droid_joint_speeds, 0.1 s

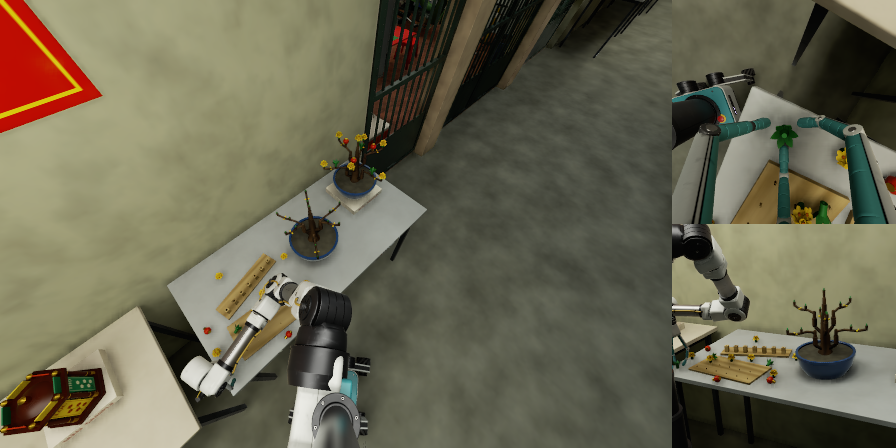R joints 32 24 -70 103 38 -92 113, 434 -34 23, 0 0 -100, 71 -70 0, 47, tips 0 -30 200, 26 15 200, -26 15 200. Torso joints 524. Base. Head -83 58. Camera -17 -75 1255, 6 -53 -85, -99 -12 0

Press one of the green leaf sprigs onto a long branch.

[-0.01, -0.01, -0.01, -0.03, -0.02, 0.03, -0.01, 0.76, 0.000, 0.009, 0.003, 0.000, 0.000, 0.000, 0.000, 0.000, 0.000, 0.000, 0.000, 0.000, 0.00, 0.00, 0.00]
